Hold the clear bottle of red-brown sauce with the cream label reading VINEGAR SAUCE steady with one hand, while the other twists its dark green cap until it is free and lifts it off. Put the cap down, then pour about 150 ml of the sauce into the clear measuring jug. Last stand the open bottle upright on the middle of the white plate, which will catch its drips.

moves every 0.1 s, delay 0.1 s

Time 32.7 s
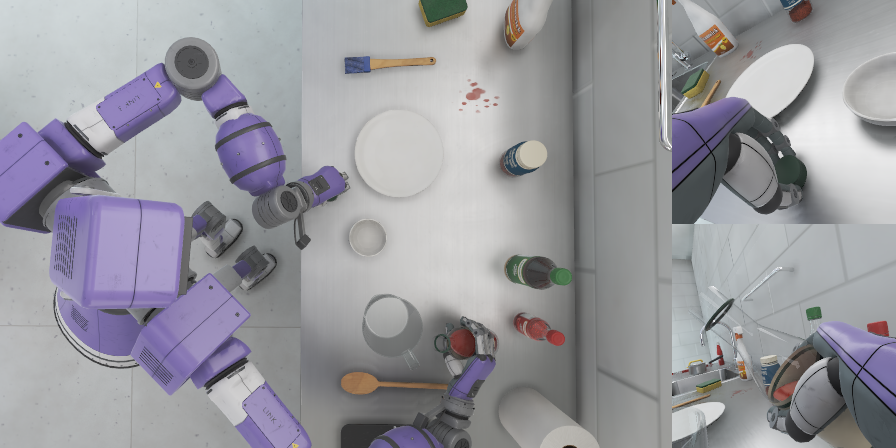C588 R553745207482548586574448544016t515528622i521563622m504554623r488561619e483700151 L488774277500600499417500444025t515474624i524433625m506435625r490457556e429717328

hold
hold
hold
hold
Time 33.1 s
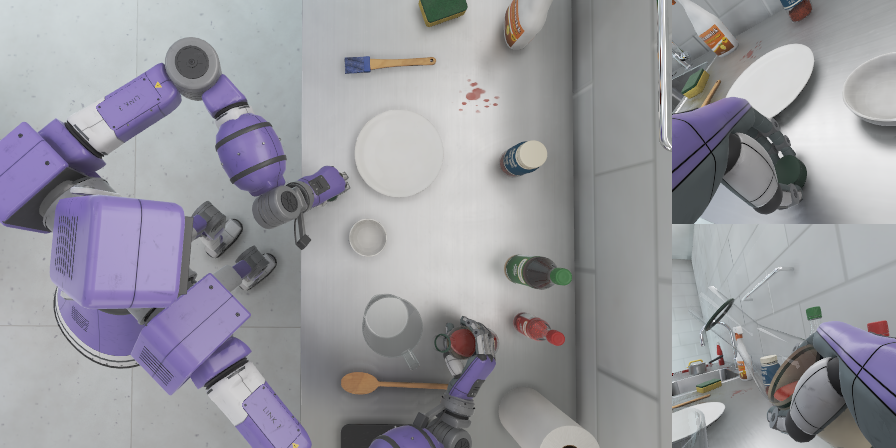C588 R553744207482548586574449544016t515528622i521563622m504554623r488561619e483700151 L488774277500600500417500444025t515474624i524433625m506435625r490457556e429717328

hold
hold
hold
Lt502484496i498509498m500507498
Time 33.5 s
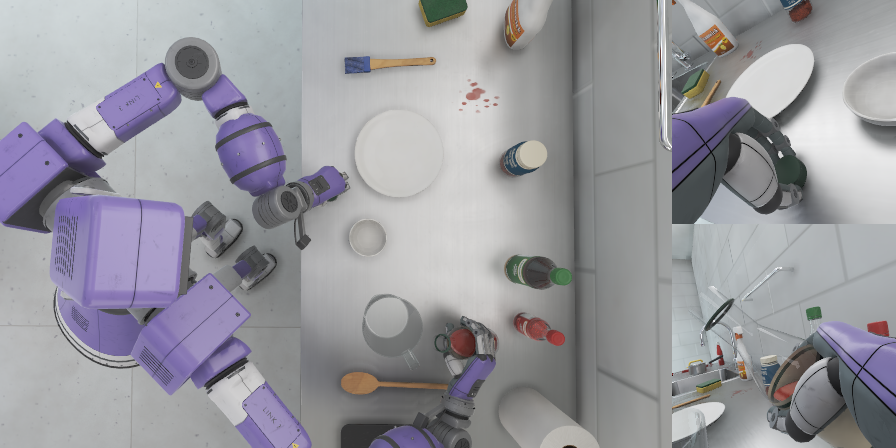C588 R553744207482548586574449544016t515528622i521563622m504554623r488561619e483700151 L488774277500600500417500444025t515474624i524433625m506435625r490457556e429717328

Lt501495499i499503499m500502499
Lt500501500i500499500m500499500
Lt500501500i500499500m500499500
Lt500502500i500498500m500498500
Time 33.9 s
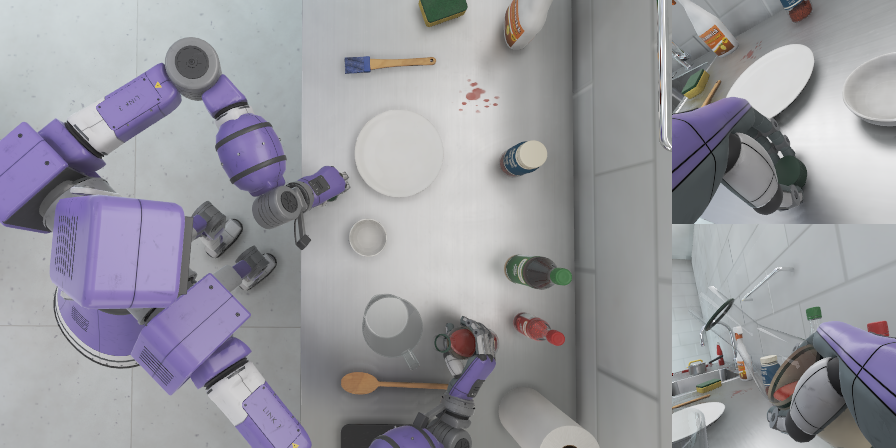C588 R553744207482548586574449544016t515528622i521563622m504554623r488561619e483700151 L488774277500600500417500444028t515476625i524432625m506434625r490457556e429717328

Lt500502500i500498500m500498500
Lt500506500i500494500m500492500r500501502
Lt500512499i500489500m500485499r500501505
Lt500517499i500487500m500481499r500503506
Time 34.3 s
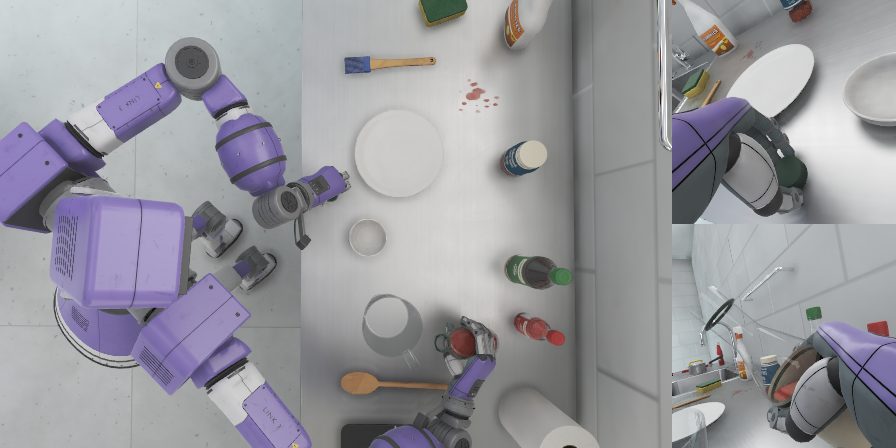C588 R553744207482548586574449544016t515528622i521563622m504554623r488561619e483700151 L488774277500600500417500444036t515479624i524428625m506429625r490458557e429717328

Lt500511500m500484499r500502506
Lt500504500i499494500m500495500r500501505
Lt500498501m500502501r500500504
Lt500497500i499499500
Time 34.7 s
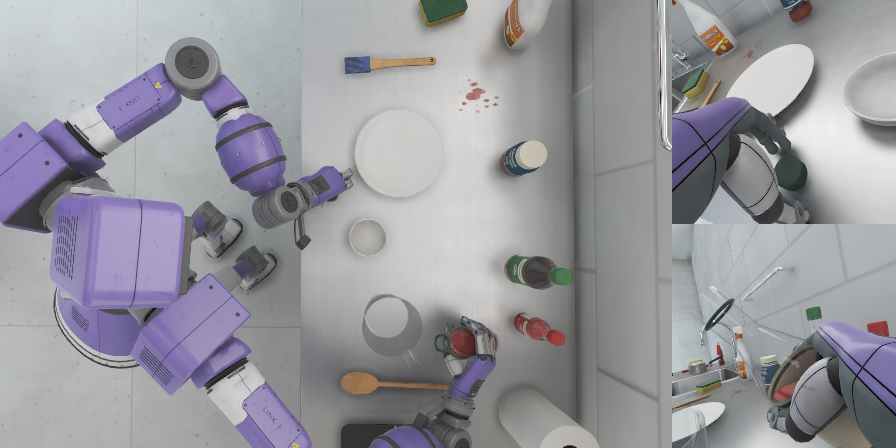C588 R553744207482548586574449544016t515528622i521563622m504554623r488561619e483700151 L488774277500600500417500444063t515492624i524416625m506413625r490460564e429717328

hold
Li500501500m500502500r500500501
Lm500502500
L500499500
L500492500m500502500
L500484500500501499500m500501500
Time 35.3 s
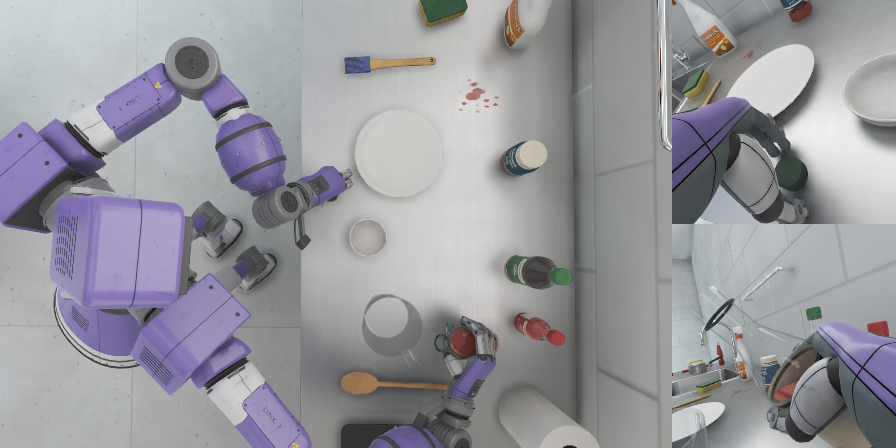C588 R553745207482548586574449544016t515528622i521563622m504554623r488561619e483700151 L488773277500600500417500444058t515489624i523417625m506417625r490460566e429716328

L503476498500505497500
L506474496500509494500m500499500
L509479494499513492500
L510486492498516491500
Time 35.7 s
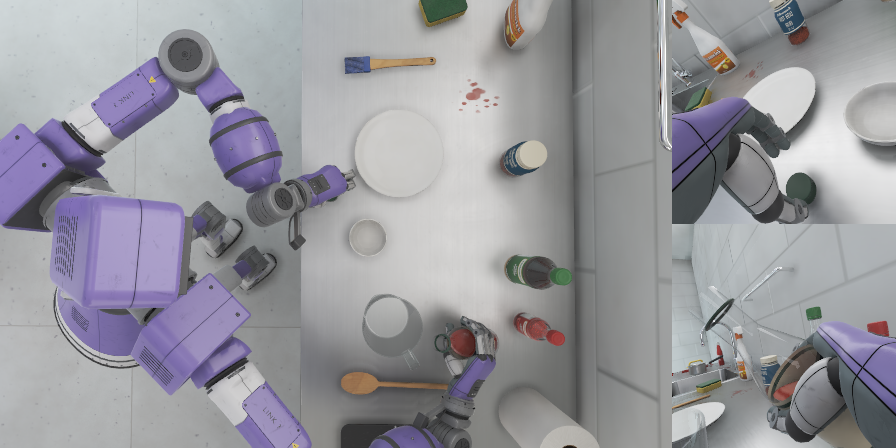C588 R553744207482548586574448544016t515528622i521563622m504554623r488561619e483700151 L491763275507600499411506454058t515489624i523417625m506417625r490460566e428711331

L511490492498517490500
L511491492498518489500
L511492493498518489500
L511493493498517489500
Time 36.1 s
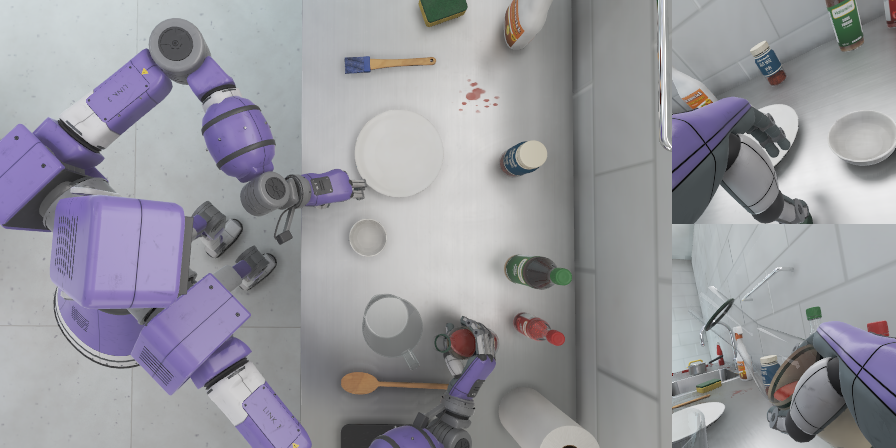C588 R553744207482548586574449544016t515528622i521563622m504554623r488561619e483700151 L496759272521598493404519477058t515489624i523417625m506417625r490460566e423711335

L511493493498517489500
L511492492499517490500
L511492493499517490500
L512492492498518489500
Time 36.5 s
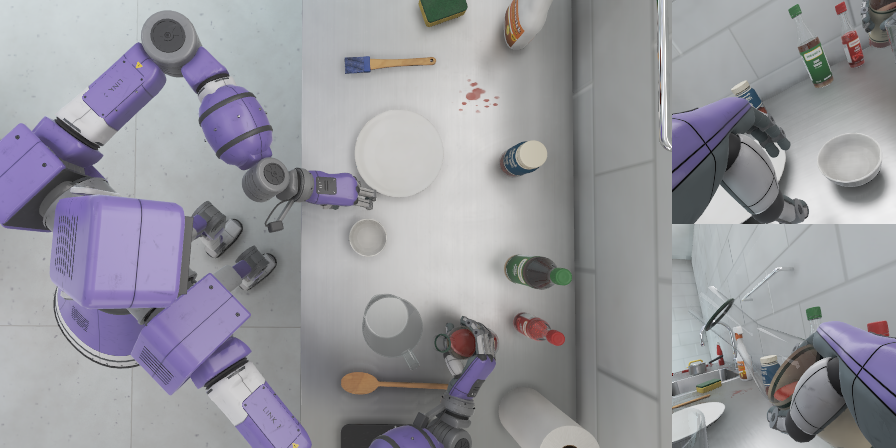C588 R553744207482548586574449544016t515528622i521563622m504554623r488561619e483700151 L500756269531594486405530497058t515489624i523417625m506417625r490460566e421712338

L512492494498518489500
L512492493498517489500
L512492493498517489500e495508503
R500499500500500499500 L512493493498517490500e497512501
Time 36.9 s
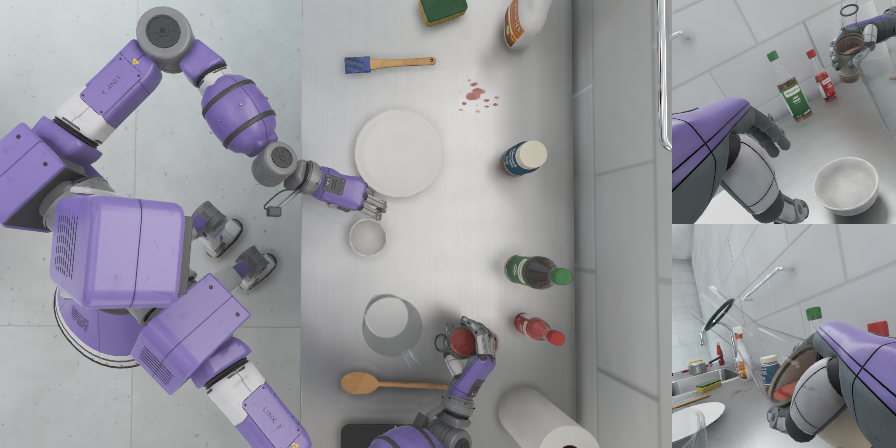C588 R553744207482548586574449544016t515528622i521563622m504554623r488561619e483700151 L506753265540588475413545519058t515489624i523417625m506417625r490460566e418714340

R498497500499500496500 L513492493498518490500e499511499
R497495501498500492500 L512493492498518490500e503504497
R495492500497500488500 L512492492498517489500e507491495
R494492501497499485500 L512492493498517489500
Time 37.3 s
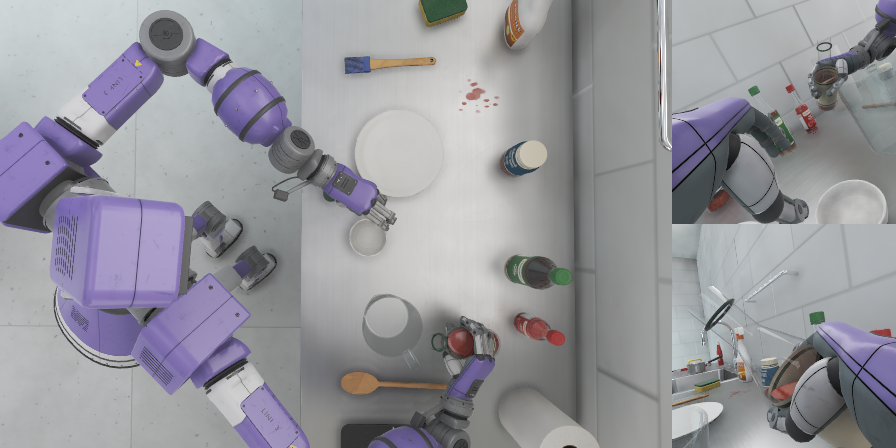C588 R552744207486550585570444544016t515528622i521563622m504554623r488561619e482699151 L511750262544582462427557539058t515489624i523417625m506417625r490460566e418717340

R494492501497500484500 L513491493498517489500
R495496501497500485500t502529491r501495498 L513492493498517490500
R496499500497500486500 L510493494498514492500
R496501500497500486500 L507494496499511494500
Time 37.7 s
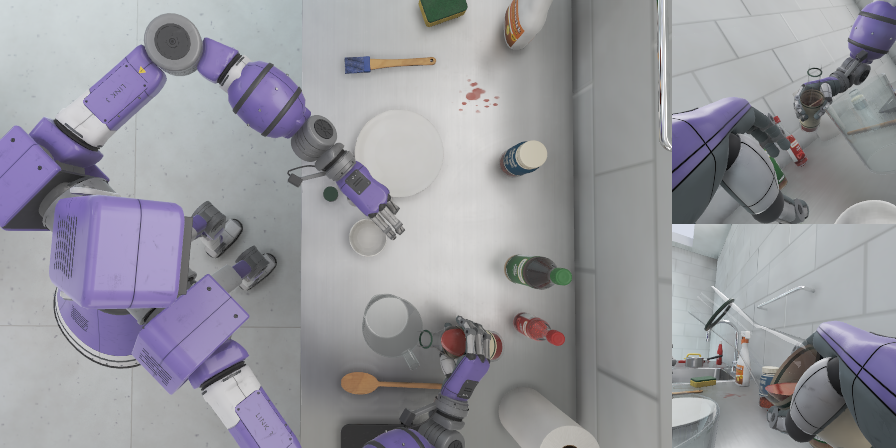C588 R550742208498556583555431548016t515527622i521563622m504554623r488561619e478697148 L517746258545573448449568553058t515489624i523417625m506417625r490460566e425705334

R497502500497500488500 L504497497499507496500
R497502501498500491500 L502498498500504497500
L501500499
R499500500499500498500
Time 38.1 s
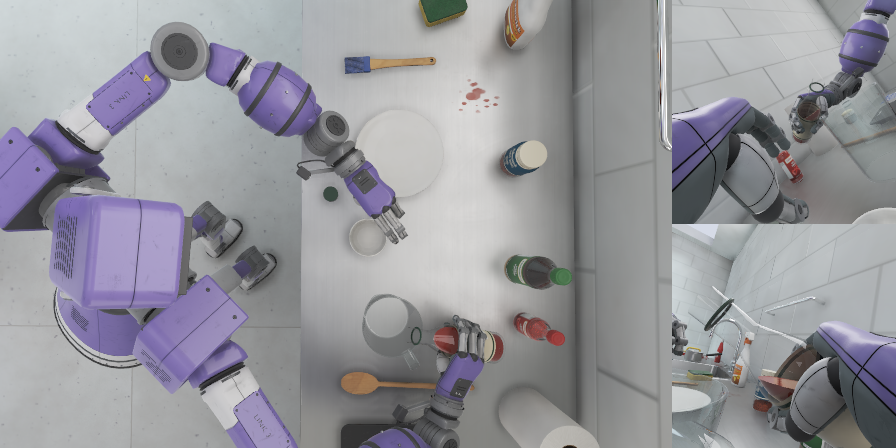C588 R550743208506558581546426549016t515527622i521563622m504554623r488561619e477697147 L518745257544571445456571556058t515489624i523417625m506417625r490460566e427704331

hold
hold
R501500499499499497500
R502499499499499495500
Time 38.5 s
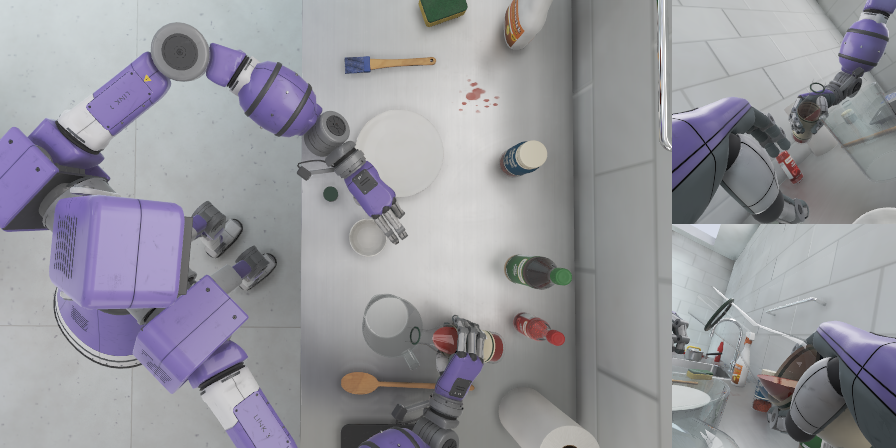C588 R550743208506559581546426550016t515527622i521563622m504554623r488561619e477697147 L518745257544571445456571556058t515489624i523417625m506417625r490460566e427704331

R503499499499499492500
R503498500498500491500
R503498500498500490500
R503496499498500489500
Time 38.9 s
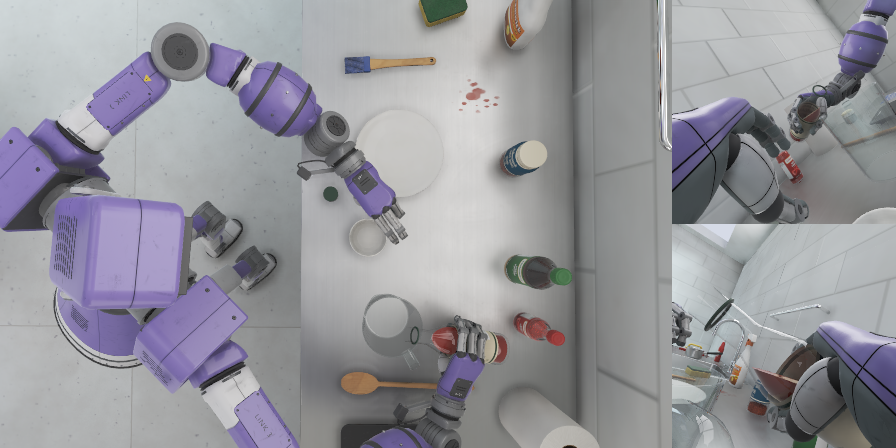C588 R551743207512559580537423552016t515527622i521563622m504554623r488561619e478698148 L518745257544571445456571556058t515489624i523417625m506417625r490460566e427704331

R502496499498499490500
R502496499498499491500
R502496499498500492500t504535486i499484496m500490497r500500501
R501497500498500493500
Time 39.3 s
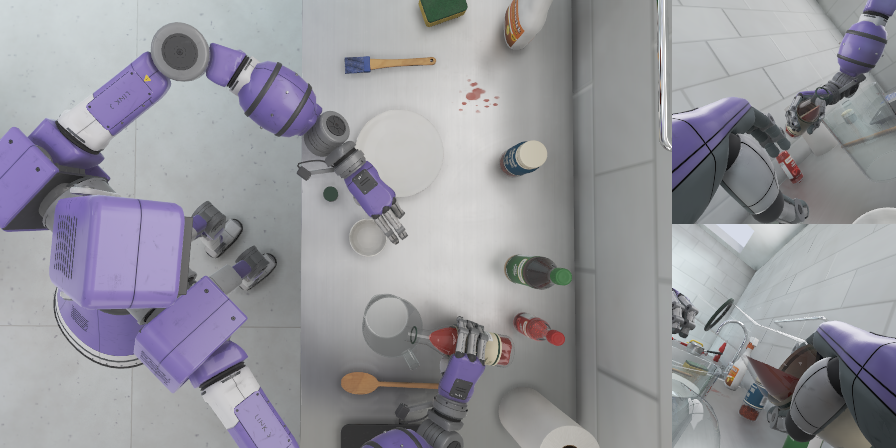C588 R552741207519559579526420554016t515527622i521563622m504554623r488561619e478698148 L518745257544571445456571556058t515489624i523417625m506417625r490460566e427704331

R500498500499500495500
R500498500499500496500
hold
R500498499499500498500
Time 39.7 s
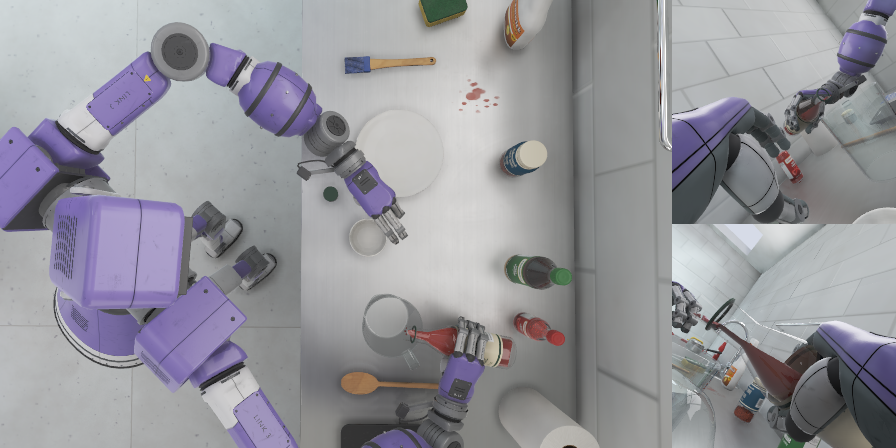C588 R553741207523559578520419555015t515528622i520563622m503553624r488562620e477698147 L518745257544571445456571556058t515489624i523417625m506417625r490460566e427704331

R500498500499500498500
R500498500499500497500
R500498500499500497500
hold
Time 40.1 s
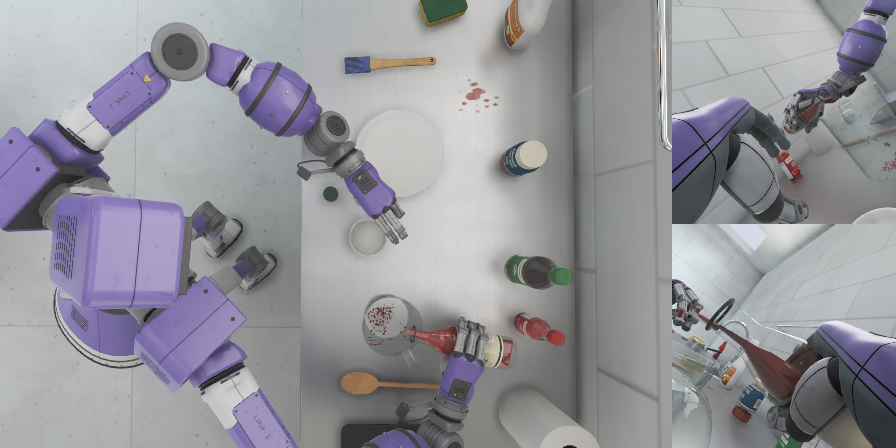C588 R553740207525559577517419556015t515528622i520563622m503553624r488562620e477698147 L518745257544571445456571556058t515489624i523417625m506417625r490460566e427704331

R500498500500500498500
R500498500500500497500
R499498500499500497500
R499498500499500498500
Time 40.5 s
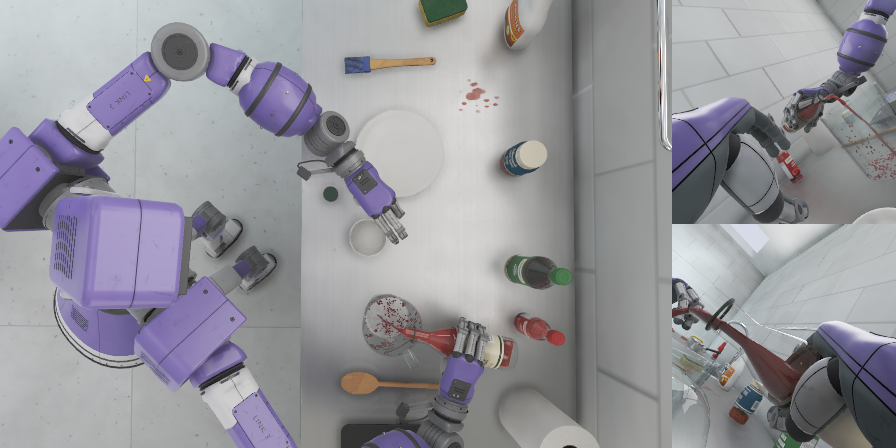C588 R553740207527558577515419556015t515528622i520563622m503553624r488562620e477698147 L518745257544571445456571556058t515489624i523417625m506417625r490460566e427704331

R500498500499500498500
hold
hold
hold
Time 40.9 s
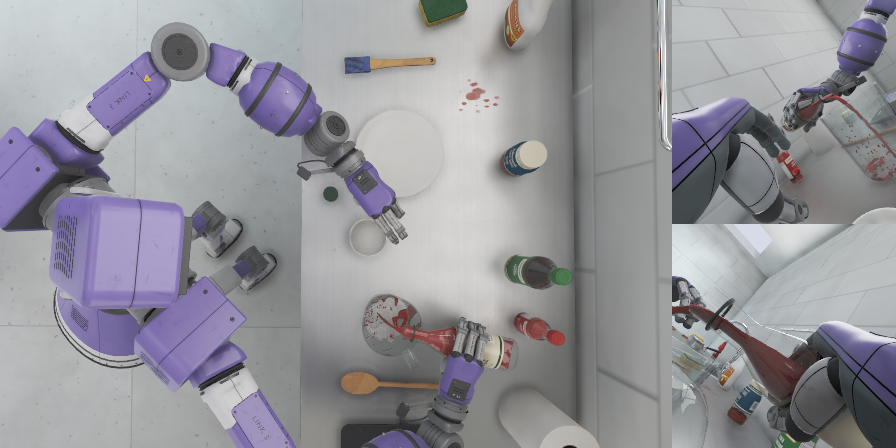C588 R553739207528558576513419557015t515528622i520563622m503553624r488562620e476698147 L518745257544571445456571556058t515489624i523417625m506417625r490460566e427704331

hold
hold
hold
hold
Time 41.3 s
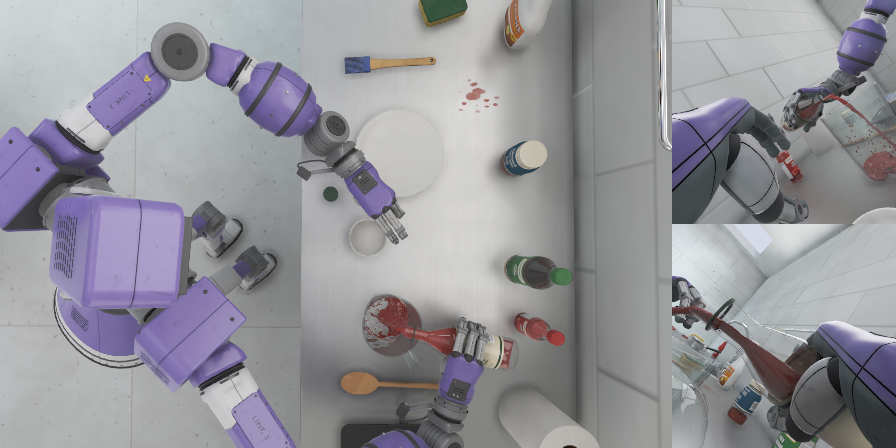C588 R553739207528558576513419557015t515528622i520563622m503553624r488562620e476698147 L518745257544571445456571556058t515489624i523417625m506417625r490460566e427704331

hold
hold
hold
R499499500500500499500
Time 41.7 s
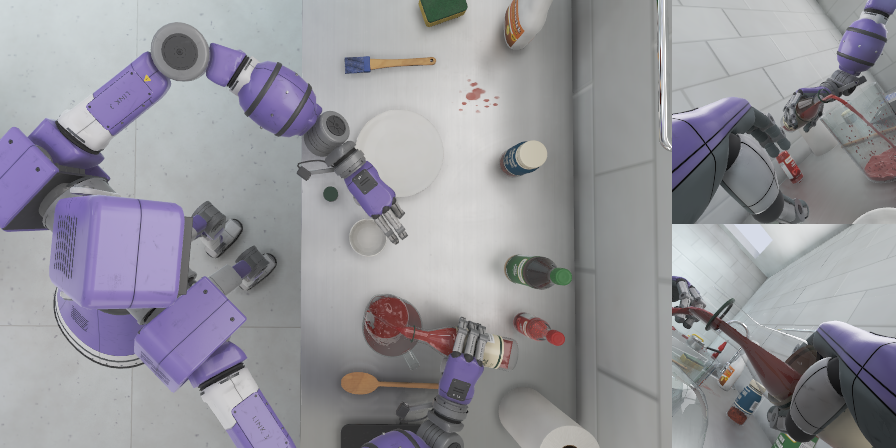C588 R553739207528558576513419557015t515528622i520563622m503553624r488562620e476698147 L518745257544571445456571556058t515489624i523417625m506417625r490460566e427704331

R499499500499500498500
R499498499499500497500
R500498499
R500498500499500498500
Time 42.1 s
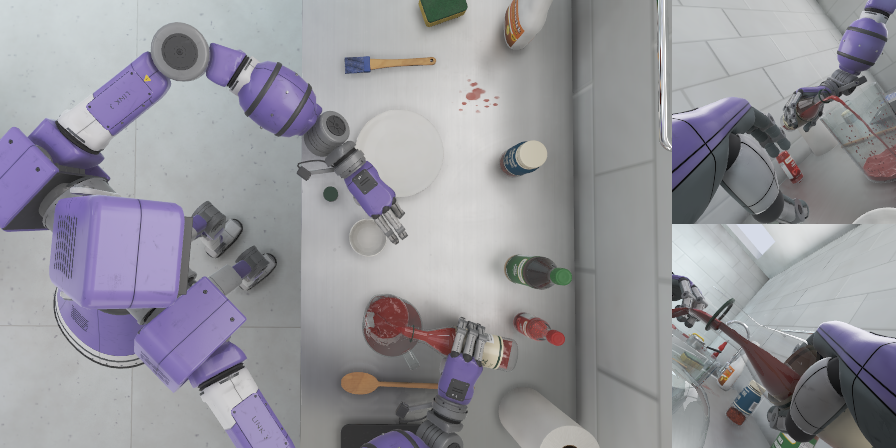C588 R553739207530558576511419557015t515528622i520563622m503553624r488562620e476698147 L518745257544571445456571556058t515489624i523417625m506417625r490460566e427704331

R500498500499500498500
hold
R500499500500500499500
hold
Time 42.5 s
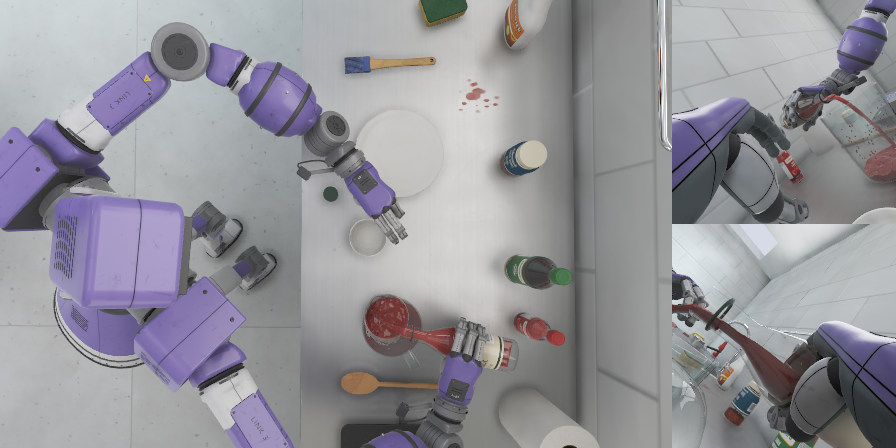C588 R553738207531557576509419558015t515528622i520563622m503553624r488562620e476697147 L518745257544571445456571556058t515489624i523417625m506417625r490460566e427704331

hold
hold
hold
hold
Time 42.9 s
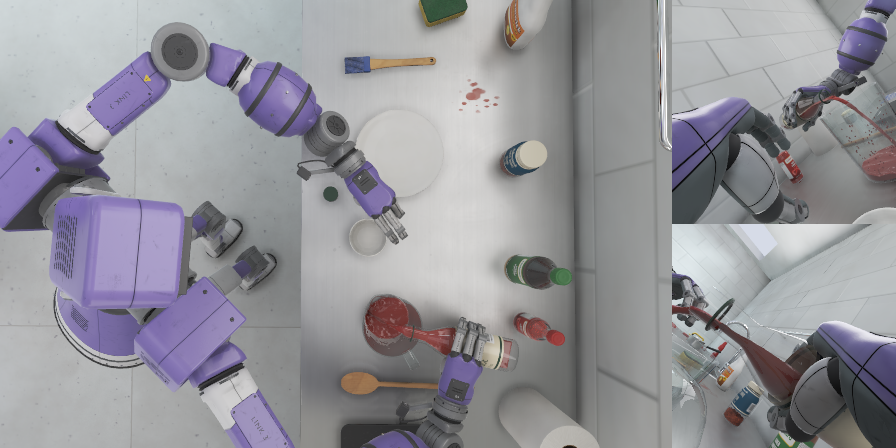C588 R553739207531557576509419558015t515528622i520563622m503553624r488562620e476698147 L518745257544571445456571556058t515489624i523417625m506417625r490460566e427704331

hold
hold
hold
hold
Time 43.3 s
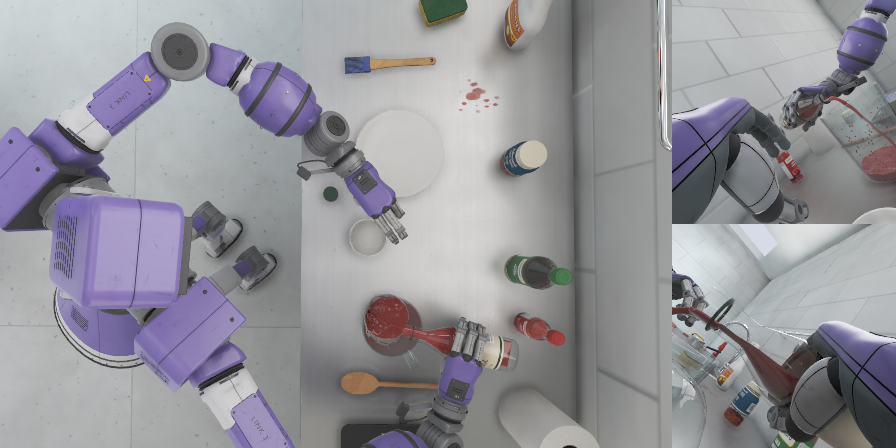C588 R553738207531557576509419558015t515528622i520563622m503553624r488562620e476698147 L518745257544571445456571556058t515489624i523417625m506417625r490460566e427704331

R499499499500500499500
R499499499499500498500
R500498500499500498500
R500498500499500498500
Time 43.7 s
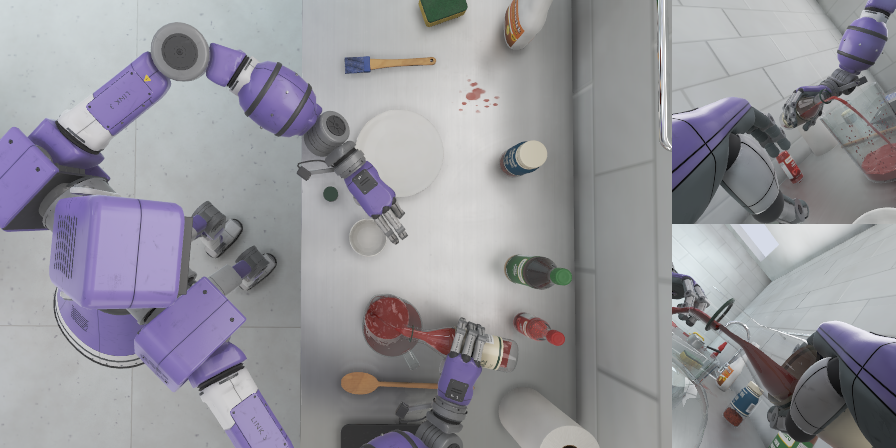C588 R553738207532557576508419558015t515528622i520563622m503553624r488562620e476697146 L518745257544571445456571556058t515489624i523417625m506417625r490460566e427704331

R500499500
R500500500500500499500
R500500500
hold
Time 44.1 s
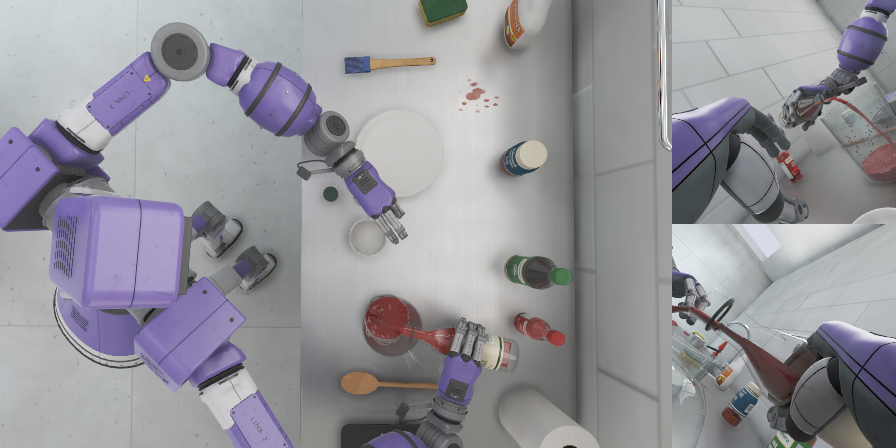C588 R553738207533557576507419558015t515528622i520563622m503553624r488562620e476697146 L518745257544571445456571556058t515489624i523417625m506417625r490460566e427704331

hold
hold
hold
hold
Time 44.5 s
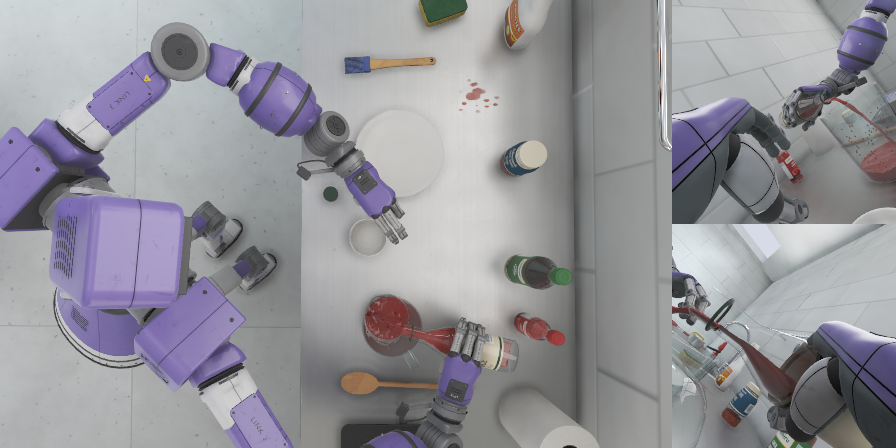C588 R553738207533557576507419558015t515528622i520563622m503553624r488562620e476697146 L518745257544571445456571556058t515489624i523417625m506417625r490460566e427704331

hold
hold
hold
hold
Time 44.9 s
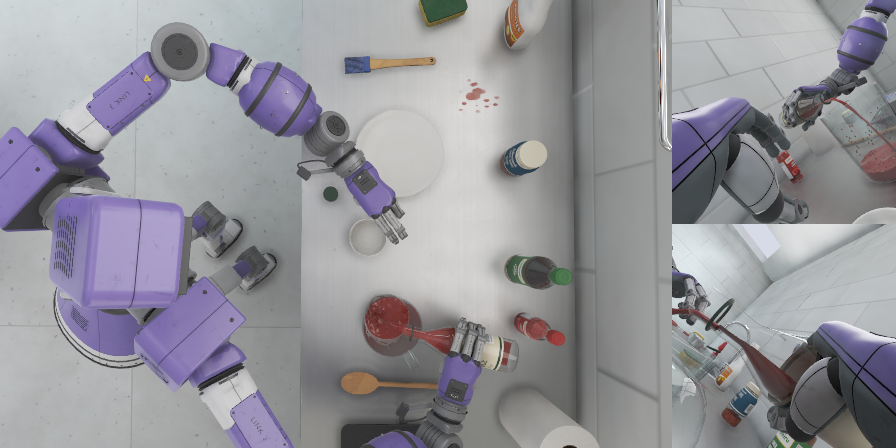C588 R553738207533557576507419558015t515528622i520563622m503553624r488562620e476697146 L518745257544571445456571556058t515489624i523417625m506417625r490460566e427704331

hold
Re499503499
R500501500500500504500
R500503500501500508500
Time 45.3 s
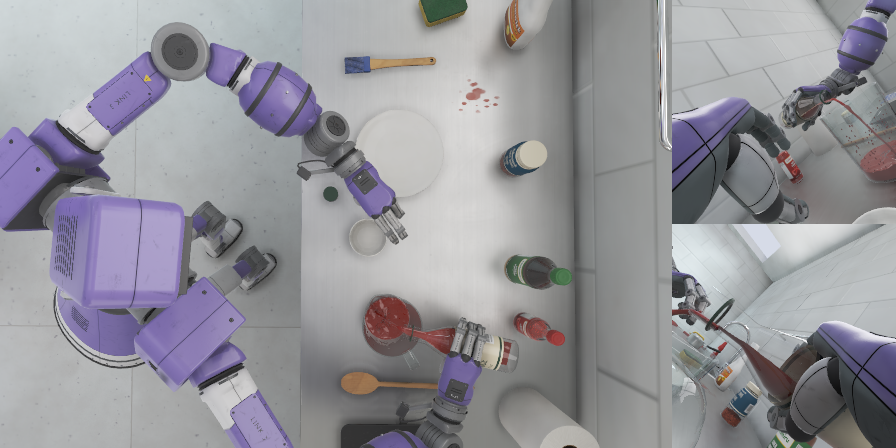C588 R553738207532557576508419558015t515528622i520563622m503553624r488562620e475698146 L518745257544571445456571556058t515489624i523417625m506417625r490460566e427704331

R500505500502500511500
R499506500503500513500
R499506500503500514500
R498506501502500514500
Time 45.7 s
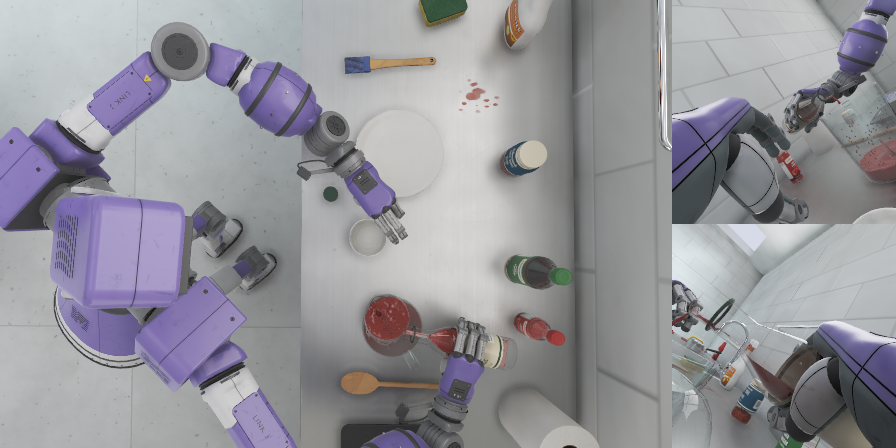C588 R553740207523559578520419555015t515528622i520563622m503553624r488562620e477698147 L518745257544571445456571556058t515489624i523417625m506417625r490460566e427704331

R498505501502500513500
R497503500502500512500
R497502500502500511500
R497501500502500509500
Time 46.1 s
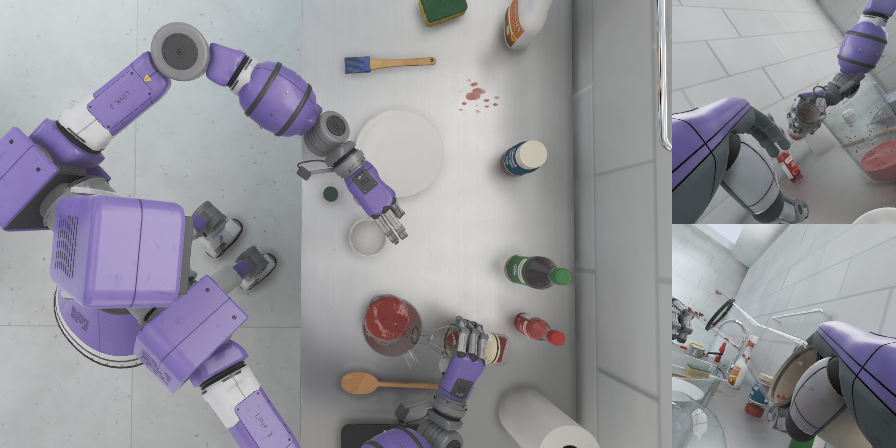C588 R551742207512559580535422552015t515528622i520563622m503553624r488562620e478698148 L518745257544571445456571556058t515489624i523417625m506417625r490460566e427704331

R498501500501500506500
hold
hold
hold
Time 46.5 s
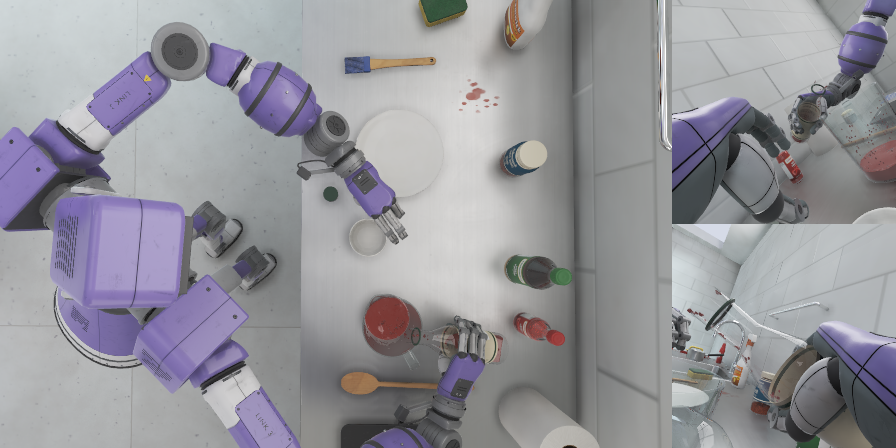C588 R551743207508558581541424551015t515528622i520563622m503553624r488562620e478698148 L518745257544571445456571556058t515489624i523417625m506417625r490460566e427704331

hold
hold
hold
hold
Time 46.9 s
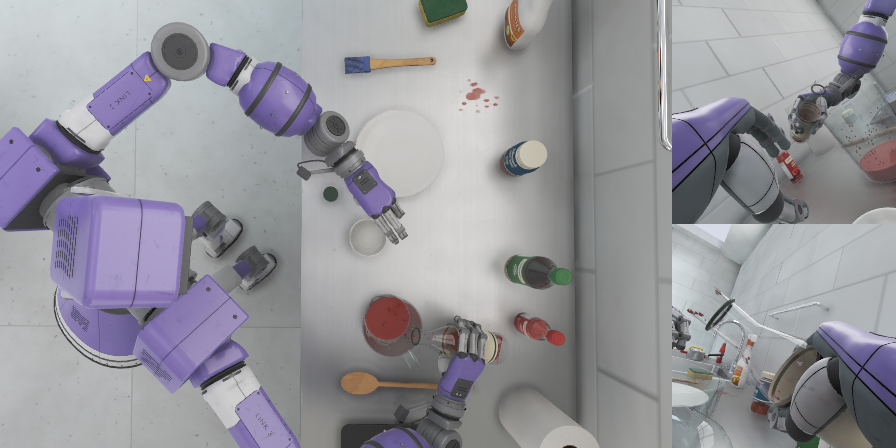C588 R551743207508558581541424551015t515528622i520563622m503553624r488562620e478698148 L518745257544571445456571556058t515489624i523417625m506417625r490460566e427704331

hold
hold
hold
hold
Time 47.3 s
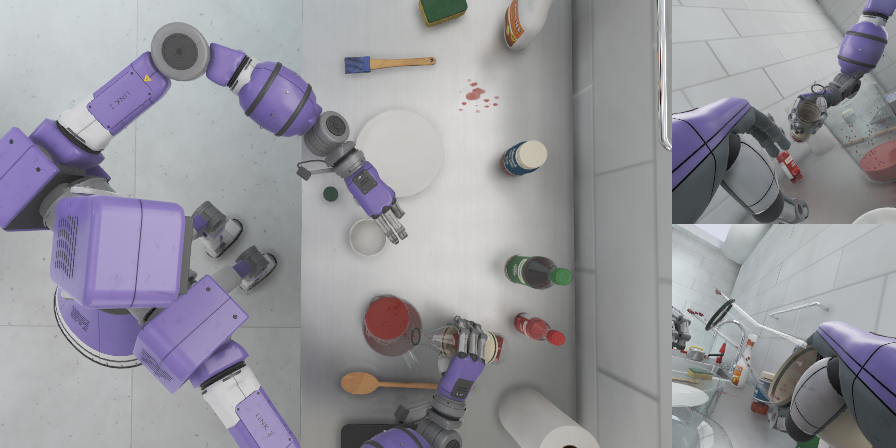C588 R551743207508558581541424551015t515528622i520563622m503553624r488562620e478698148 L518745257544571445456571556058t515489624i523417625m506417625r490460566e427704331

hold
hold
hold
hold
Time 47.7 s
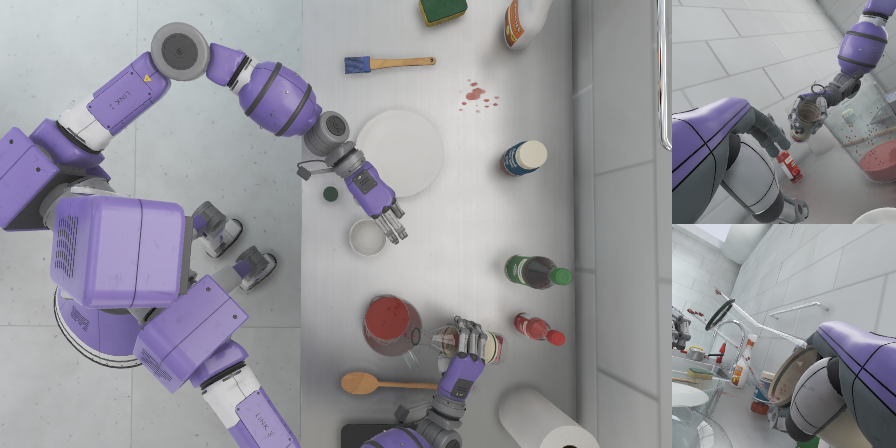C588 R551743207508558581541424551015t515528622i520563622m503553624r488562620e478698148 L518745257544571445456571556058t515489624i523417625m506417625r490460566e427704331

hold
hold
hold
hold
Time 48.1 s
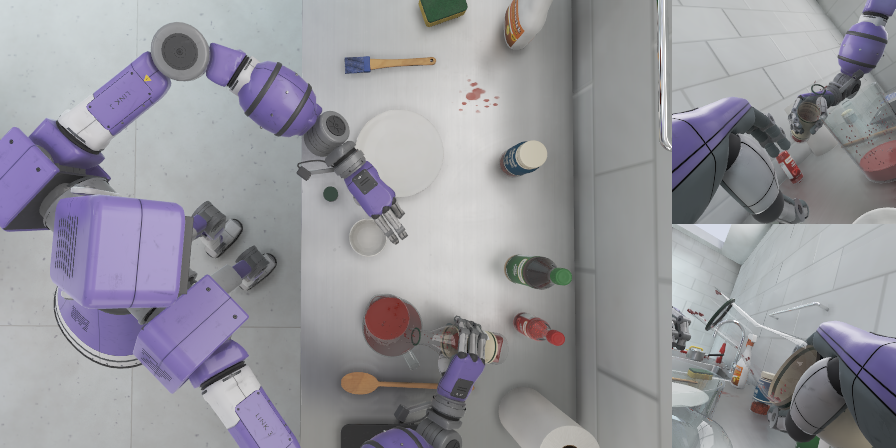C588 R551743207508558581541424551015t515528622i520563622m503553624r488562620e478698148 L518745257544571445456571556058t515489624i523417625m506417625r490460566e427704331

hold
hold
hold
hold
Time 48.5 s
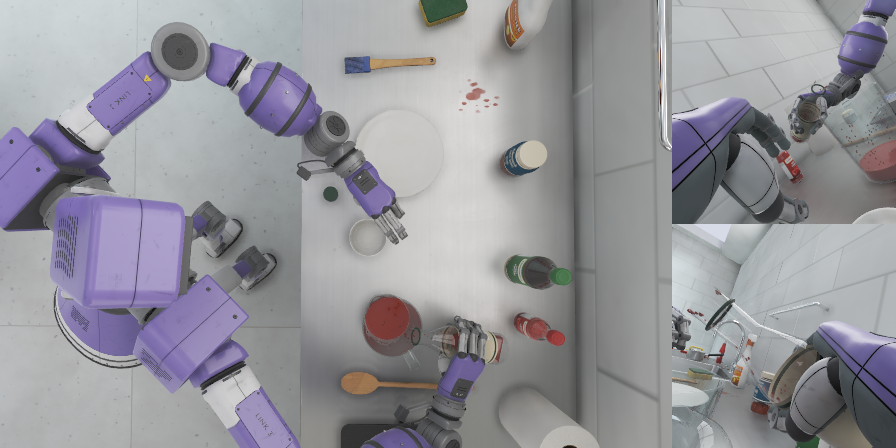C588 R551743207508558581541424551015t515528622i520563622m503553624r488562620e478698148 L518745257544571445456571556058t515489624i523417625m506417625r490460566e427704331

R500499500500500503500 L499499502
R501498500501500507500 L496498506
R501497500502500511500 L491495513499498500500
R501496501503500514500 L486492521499496500500
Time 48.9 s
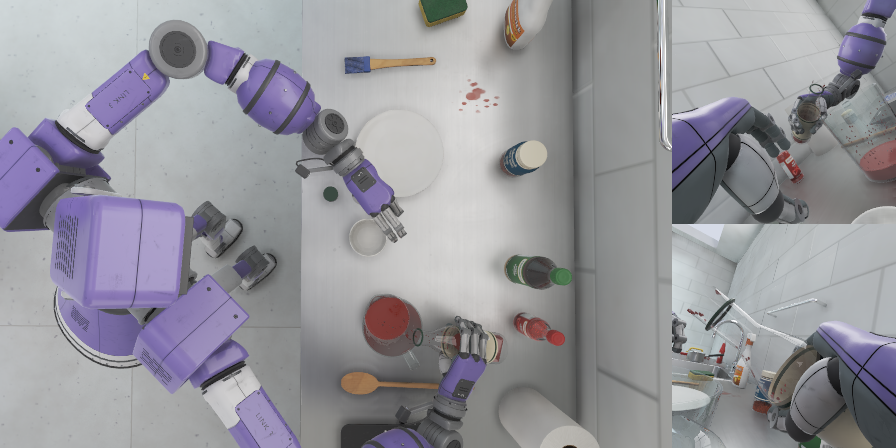C588 R551742207504558582546427550015t515528622i520563622m503553624r488562620e478698148 L517744259544571445456571556058t515489624i523417625m506417625r490460566e426704332

R500493503504501516500 L481489529500495500500
R499489507506503516500 L477486535500494500500
R496481516509506513500 L474485538500494500500
R494473525512509509500e484495490 L474486538500494500500
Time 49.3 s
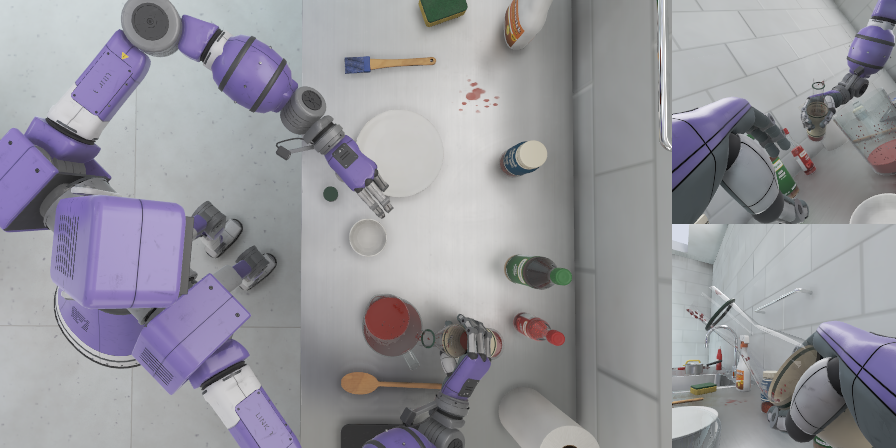C588 R550739209494551586563435543015t515528622i520563622m503553624r488562620e478696149 L509739271549571448452571551058t515489624i523417625m506417625r490460566e416702342

R493467531514511507500 L474485539500494500500
R492465533514512506500 L475486538500494500500
R493466533513512506500 L475486537500494501500
R494467533513512507500 L475486537500494501500
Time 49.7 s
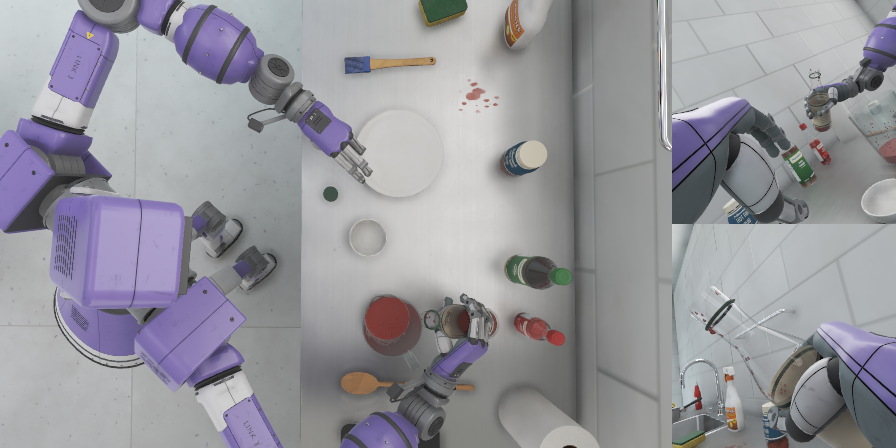C588 R548723224506531595576436516015t515528622i520563622m503553624r488562620e470695144 L498733290554571454447571546058t515489624i523417625m506417625r490460566e396696353

R495472531511511510500 L475485537500494500500
R497476530510510513500 L474485538500494500500e462481507
R500481527508508515500 L474486538500494500500e462480503
R502485524506507516500 L476486537500494500500
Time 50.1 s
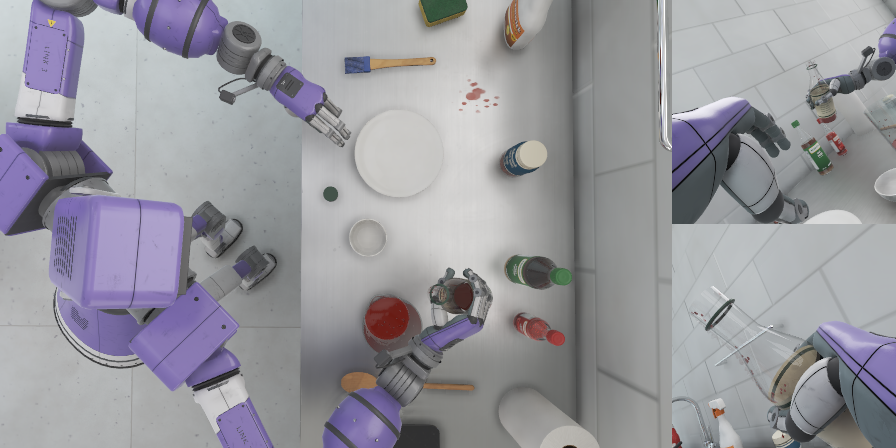C588 R547713236514519597585447498015t515528622i520563622m503553624r488562620e468698142 L489727303557570458443571542058t515489624i523417625m506417625r490460566e383692356

R503490521504506518500 L479489533500495501500
R504493519503504518500 L483490525500496501500
R505497516502503519500 L489494517
R507499514502503520500 L494497509500498500500
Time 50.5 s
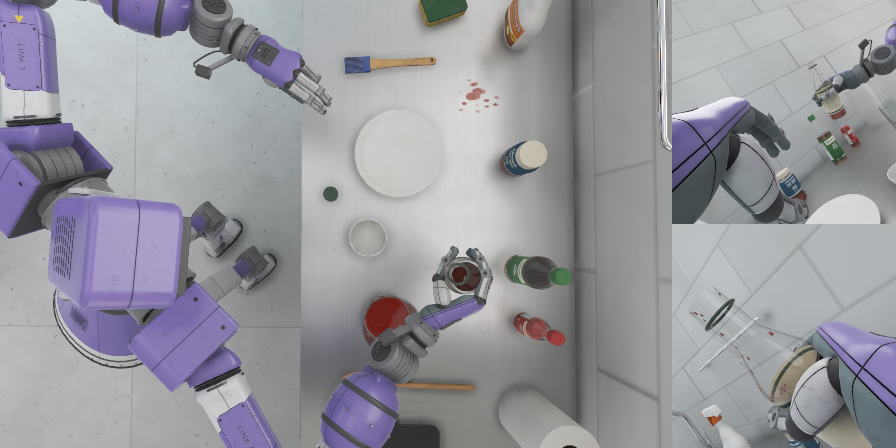C588 R548709244516517597595470489015t515528622i520563622m503553624r488562620e471698144 L481723316560571462440571538058t515489624i523417625m506417625r490460566e370685357

R507501512501503520500 L498499504
R507502512500502519500e509467516
R507502511500501519500e508464519
R507503513500501520500e509463522
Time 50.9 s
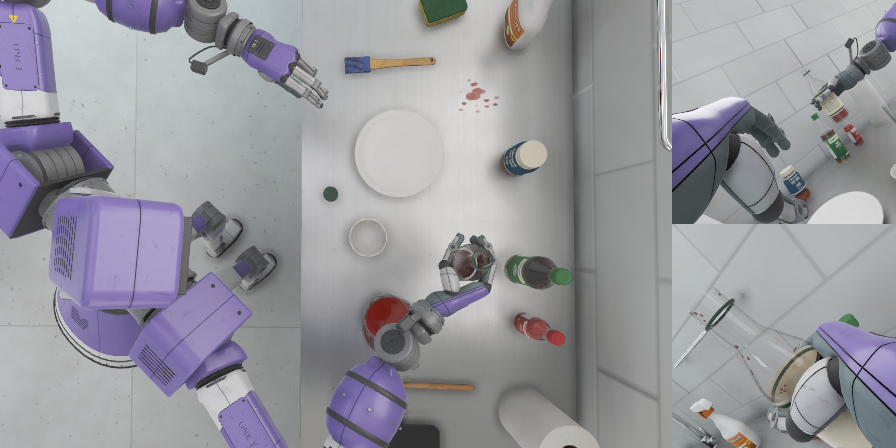C588 R551710250514520597599497486015t515528622i520563622m503553624r488562620e476687149 L480722318560571463440571537058t515489624i523417625m506417625r490460566e368685357

R506504516501501519500e510464525
R503508520500501519500e512468528
R499512530500502518500e516472533
R494514537501503515500t505535486i500484496m501490496r500498500e520478536
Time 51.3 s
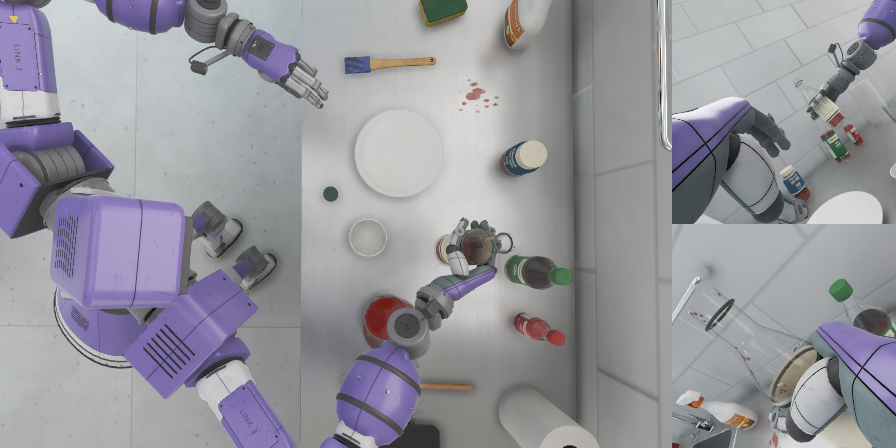C588 R553713257509522597596525485015t515528622i520563622m503553624r488562620e480673159 L480722318560571463440571537058t515489624i523417625m506417625r490460566e368685357

R487519542501503508500
R483519542501503501500
R480520541500503496500
R478519540500503491500
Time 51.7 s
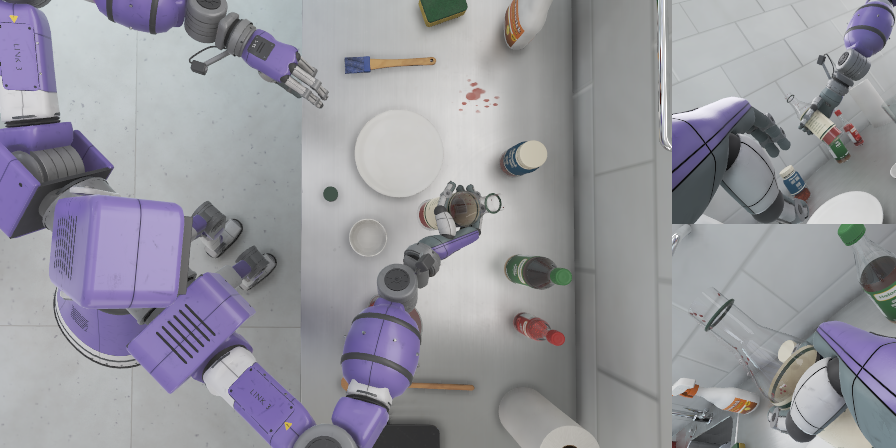C588 R548720275512521597592534482015t515528622i520563623m503553624r488561620e490668172 L480722318560571463440571537058t515489624i523417625m506417625r490460566e368685357

R476519540500503488500
R475519540501503487500
R475519540501502486500e524516556
R476520539501502486500e520519560
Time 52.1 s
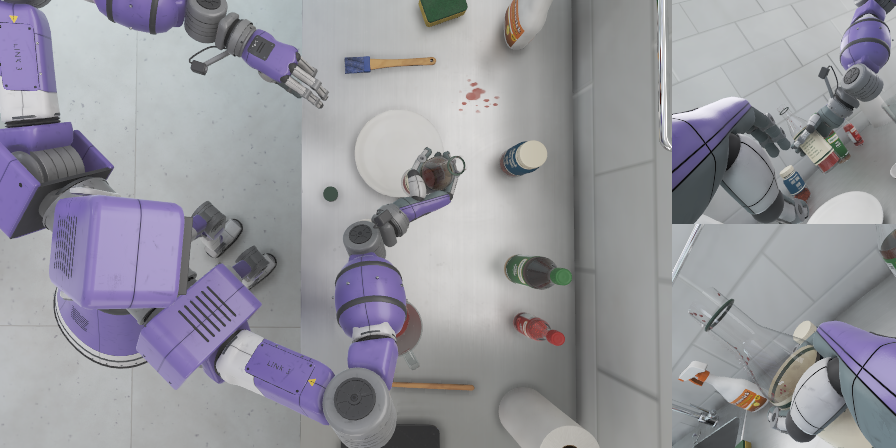C588 R539728291519518596596518478015t515528622i520563623m503553624r488561620e501672190 L480722318560571463440571537058t515489624i523417625m506417625r490460566e368685357

R477523536501503487500e517526559
R480526532501502489500e514534550
R487531520500502493500e512539530
R494533509500501496500
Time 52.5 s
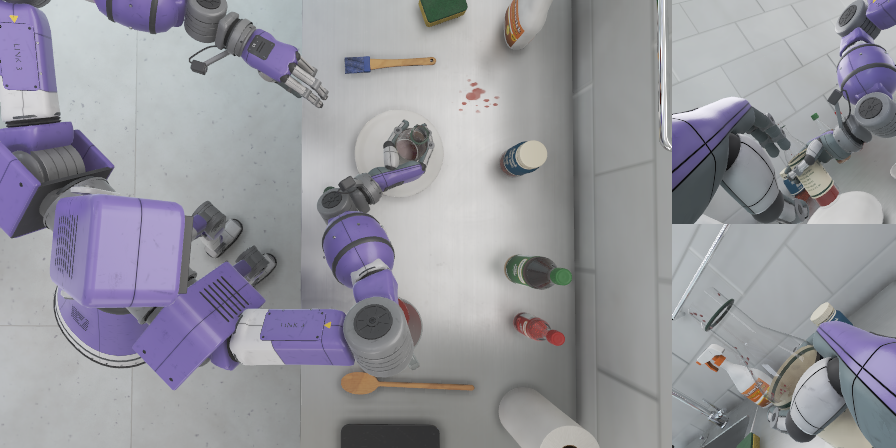C588 R530738306525514596597501475015t515528622i520563623m503553624r488561620e509683214 L480722318560571463440571537058t515489624i523417625m506417625r490460566e368685357

R498529502
R499521501
R500517500
R500514499
